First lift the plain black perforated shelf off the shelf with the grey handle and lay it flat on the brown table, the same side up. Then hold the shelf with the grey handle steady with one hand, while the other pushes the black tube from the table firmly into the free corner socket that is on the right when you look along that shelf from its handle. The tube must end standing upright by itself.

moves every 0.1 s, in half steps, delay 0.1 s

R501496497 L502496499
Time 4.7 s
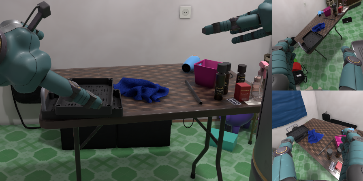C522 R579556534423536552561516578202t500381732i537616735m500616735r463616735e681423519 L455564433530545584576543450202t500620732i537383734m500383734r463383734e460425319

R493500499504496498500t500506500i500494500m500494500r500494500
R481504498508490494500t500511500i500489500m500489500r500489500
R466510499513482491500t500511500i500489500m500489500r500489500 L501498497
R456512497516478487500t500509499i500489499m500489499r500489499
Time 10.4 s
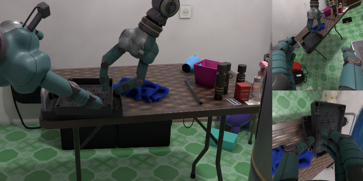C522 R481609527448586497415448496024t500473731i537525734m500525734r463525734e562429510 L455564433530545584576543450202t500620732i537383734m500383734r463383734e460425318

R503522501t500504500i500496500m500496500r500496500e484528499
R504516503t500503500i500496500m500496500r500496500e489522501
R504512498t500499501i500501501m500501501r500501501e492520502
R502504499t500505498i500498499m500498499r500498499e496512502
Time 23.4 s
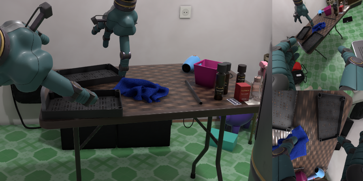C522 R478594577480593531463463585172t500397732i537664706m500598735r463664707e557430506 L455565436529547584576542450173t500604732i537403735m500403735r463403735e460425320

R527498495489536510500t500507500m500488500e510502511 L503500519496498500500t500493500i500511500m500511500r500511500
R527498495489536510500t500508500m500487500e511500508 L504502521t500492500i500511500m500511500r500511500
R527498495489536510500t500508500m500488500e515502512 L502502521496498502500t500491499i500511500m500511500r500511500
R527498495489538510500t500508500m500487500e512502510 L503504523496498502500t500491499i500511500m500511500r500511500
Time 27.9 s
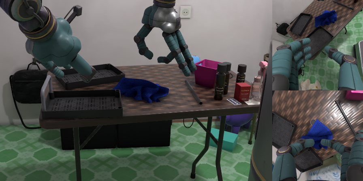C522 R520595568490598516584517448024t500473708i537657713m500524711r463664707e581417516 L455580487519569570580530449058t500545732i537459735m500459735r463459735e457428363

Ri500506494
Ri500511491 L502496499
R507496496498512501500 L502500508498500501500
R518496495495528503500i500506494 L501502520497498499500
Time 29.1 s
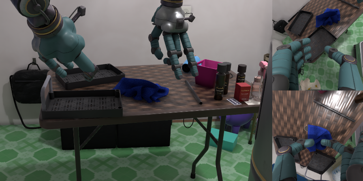C522 R529595566492599513546515412024t500473708i537664707m500524711r463664707e585415517 L455583498518573567581528449058t500545732i537459735m500459735r463459735e460429378

R523496493495538503500e514506511 L501502529495496503500
R526496494494540501500e511508508 L502506526
R526496494494540501500e512508510 L501504529496498502500
R525498492494538501500e513508509 L500506527496498500500
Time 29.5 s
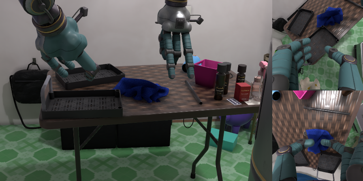C522 R534595565493599511519512403024t500473708i537664707m500524711r463664707e589414518 L455585504516575565582526449058t500545732i537459735m500459735r463459735e463429386

R525498492496538502500e511506508 L500502527496498500500
R523498493495538503500e514508511 L501502524495498503500
R523496493494538501500e512506510 L503504523
R525494492494540501500e512508510 L500504522496498502500
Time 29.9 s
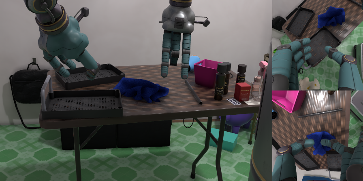C522 R539596563494599509491509401024t500473708i537664707m500524711r463664707e592414519 L455587510516577562582524449058t500545732i537459735m500459735r463459735e467429395

R523496493496540500500e513506509 L499504521496496502500
R525498492496538500500e510506506 L500502522496498502500
R525498492496538500500e505506506 L501502520496498502500
R525496492496538500500e511506508 L502502521
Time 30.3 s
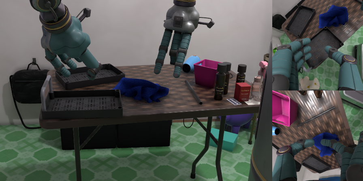C522 R544596563496600507463505407024t500473708i537664707m500524711r463664707e595413520 L454588514514579560583524449058t500545732i537459735m500459735r463459735e470429401

R523496493496540500500e511506508 L500502518496498502500
R523496493496540500500e513508507 L502504517496498502500
R525498492496540500500e513508509 L502502517
R525496492497538499500e510506506 L499504516498498501500
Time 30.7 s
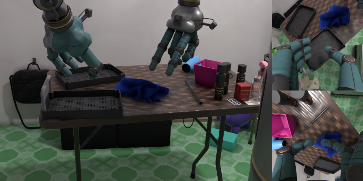C522 R548596561497600505438502421024t500473708i537664707m500524711r463664707e597412520 L455589519514580558583523449058t500545732i537459735m500459735r463459735e474430408

R523496493497538499500e513506509 L500502513498498501500
R522496491497538499500e513508509 L500504513498498501500
R526496494496540500500 L501504511498498501500
R523498493496540500500e516510510 L503506510
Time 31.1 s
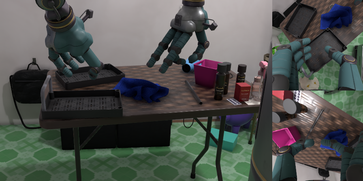C522 R553596560499600504419501442024t500473708i537664707m500524711r463664707e600412521 L454591522513581557584522450058t500545732i537459735m500459735r463459735e477431413

R523500493496538500500e512512510 L500506509
R522502491496536497500e504512507 L498506505499498503500
R521504492497534499500e504512509 L500506504
R519508493497532499500e509518513 L501508502
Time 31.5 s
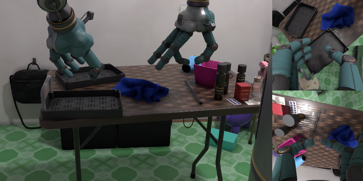C522 R558596559499600502406500467024t500473708i537664707m500524711r463664707e603412521 L454593525512582556584522450058t500545732i537459735m500459735r463459735e478433416

R519518493497528499500e505524515 L500508500500500500500
R515526495497524499500 L502508499
R511534495498516501500 L500506500
R505534497 L501504497
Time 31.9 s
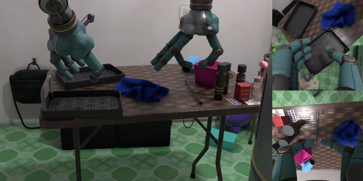C522 R562601558500600500401500488024t500473708i537664707m500524711r463664707e604415523 L454595525512582556584521450058t500545732i537459735m500459735r463459735e479435417

R502524495500502500500 L500500496
R501508497
hold
hold
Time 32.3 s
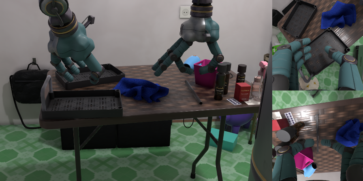C522 R562606558500600499400500491024t500473708i537664707m500524711r463664707e602419525 L454596526512582556584522450058t500545732i537459735m500459735r463459735e478436417

hold
L499498498
hold
R499508498
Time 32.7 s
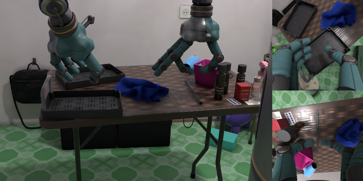C522 R562606558500600499400500491024t500473708i537664707m500524711r463664707e602419525 L454596525512582556584522450058t500545732i537459735m500459735r463459735e478436417

R497526499502498499500
R496546500
R496554500503498501500
R497556499
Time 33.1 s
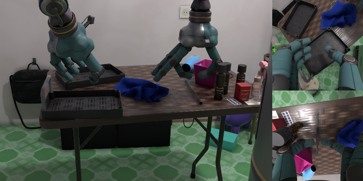C522 R562613559501600500400501490024t500473708i537664707m500524711r463664707e600423527 L454596525512582556584522450058t500545732i537459735m500459735r463459735e478436417

R501552497
R499544498
R501536497
R501526497
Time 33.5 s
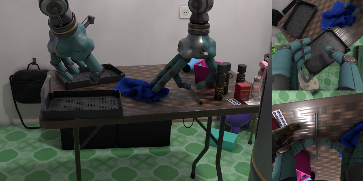C522 R561624559500600500401500490024t500473708i537664707m500524711r463664707e596433529 L454596525512582556584522450058t500545732i537459735m500459735r463459735e478436417

R502518499
R501508497
R501502497
hold
